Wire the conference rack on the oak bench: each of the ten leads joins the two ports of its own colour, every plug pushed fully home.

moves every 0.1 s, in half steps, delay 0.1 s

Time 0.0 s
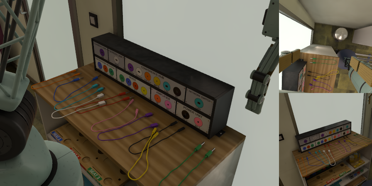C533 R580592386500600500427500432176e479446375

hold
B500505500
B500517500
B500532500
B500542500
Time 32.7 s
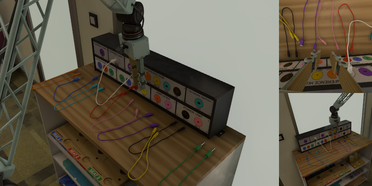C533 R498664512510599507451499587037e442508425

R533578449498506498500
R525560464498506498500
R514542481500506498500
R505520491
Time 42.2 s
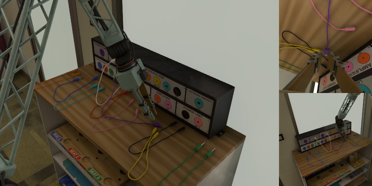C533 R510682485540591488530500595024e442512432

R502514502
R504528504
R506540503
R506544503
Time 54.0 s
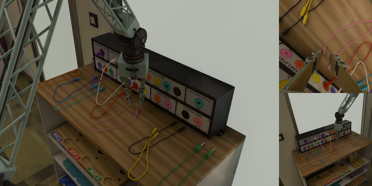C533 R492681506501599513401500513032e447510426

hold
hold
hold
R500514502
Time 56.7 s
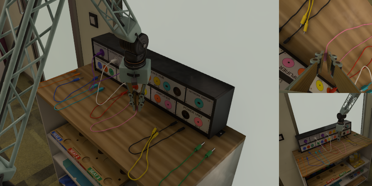C533 R495682498503599513402500521011e449510425

R531488399498518500500
R531496399496518500500
R531502399494516501500
R531502399496516500500
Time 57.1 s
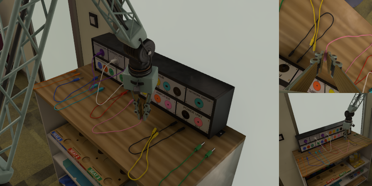C533 R501679476504599513406499534011e449504410

R539500400496518500500
R550500407496520500500
R570502429494524499500
R588504458494526499500
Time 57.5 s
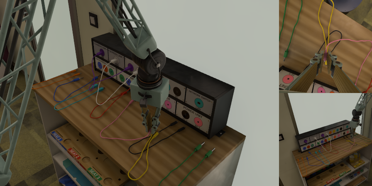C533 R511679455505599513412498547011e452500399

R598504497494526499500
R601502527496522498500
R599504545498520496500
R599506547499518494500
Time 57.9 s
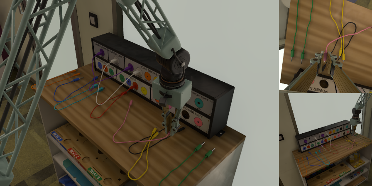C533 R531679456505599509422498562011e463505400

R593510548501516494500
R582512543502516496500
R561512535504512496500
R539510527504508496500
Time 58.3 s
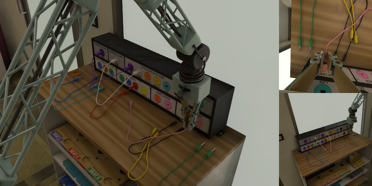C533 R550681465507600507430500571011e475514407

R517504514
hold
hold
R504502504
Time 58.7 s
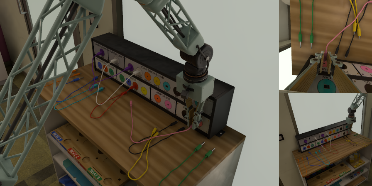C533 R554682467509599509432500573011e477517409

R507502507
R509502507
R509500507
R511500511502500498500
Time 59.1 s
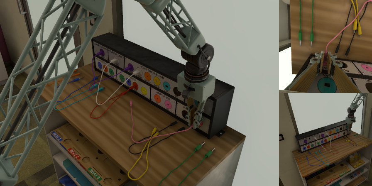C533 R555682469509599508432500573011e478517410

R515500515
R520500520504500496500
R524500524505500493500
R524502522
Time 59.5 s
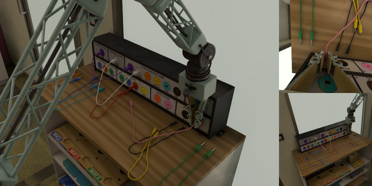C533 R557682470509599508432500573011e479519411

R520500518
R509500509504500498500
R500500500502500500500
R498500498500500500500
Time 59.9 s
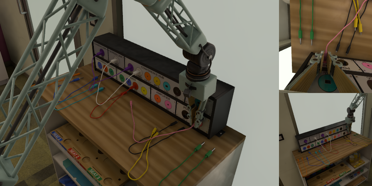C533 R557682470509599508432500573011e479519411

R498500498
hold
hold
R498500498500500500511
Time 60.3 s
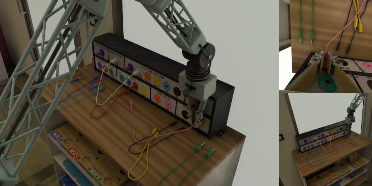C533 R557682470509599508432500573011e479518411

hold
hold
R498500498
hold
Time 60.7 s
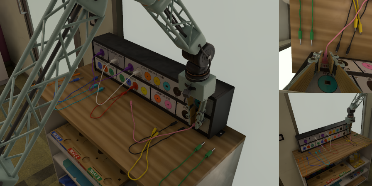C533 R556682470509599508432500573022e479518411

hold
R498490498500498500500
R495472494500496500500
R486458497500492500509
R475456508500486502500
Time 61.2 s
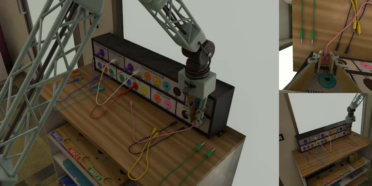C533 R556678469509599509430500572022e477517410

R456464526500480502500
R436472544500480500500
R421480556498482500500
R415482558498480500500
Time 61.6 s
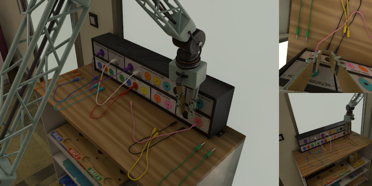C533 R544670476508599510421500562031e469512409

R417484560500478502500
R417484560500478504500
R417484558500478504500
R417484558502480502500
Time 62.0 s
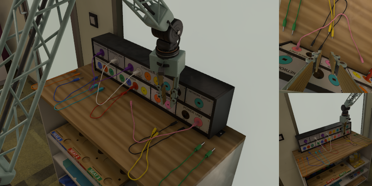C533 R526667489507599510412501548031e458509414

R417484558502480504500
R417484560502478504500
R417484560502478504500
R415482558502478504500
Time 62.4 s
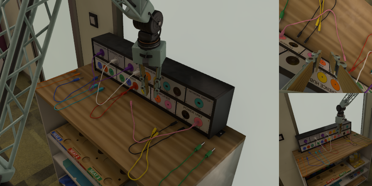C533 R508663502505599511406501533031e449507418

R417486560500478504500
R417490560500476504500
R431514557502476504500
R452550547502474502500
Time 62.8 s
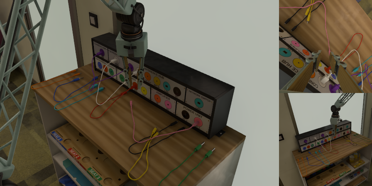C533 R488661517503599511401501514031e439507425

R477582534502474504500
R494592521502476504500
R505578510504482502500
R507556505504488502500
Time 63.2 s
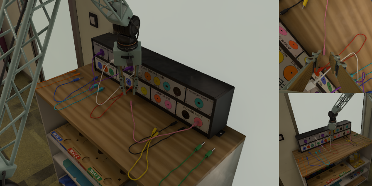C533 R485677522500599511400500498031e442513434

R506532501
hold
R500504500500500500500
hold
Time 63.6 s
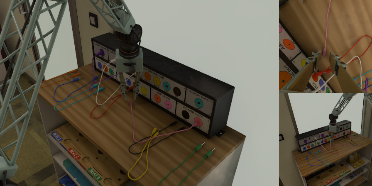C533 R485683523499599512400500494031e446517438

hold
hold
R500512504
R503528506
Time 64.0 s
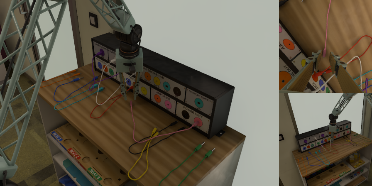C533 R485683523499599512400500494031e446517438

R505540506
R505542506
R502536504
R500526504
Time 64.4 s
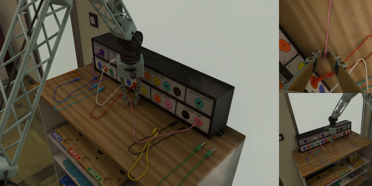C533 R486692524499599511400499494031e448521443

R500510500
hold
hold
R500502500500500500469
